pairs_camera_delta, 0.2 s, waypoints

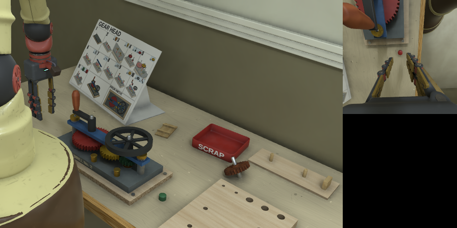R -416 -14 1415, -8 88 48, -64 32 -70, 42. Base. Camera 823, 8 -87 -48

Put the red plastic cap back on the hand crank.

position x=-4 y=+30 z=+17 rotation rx=+0.4 ry=-0.1 rz=+0.2 | base forward=+0 left=+0 turn_left=+0.0
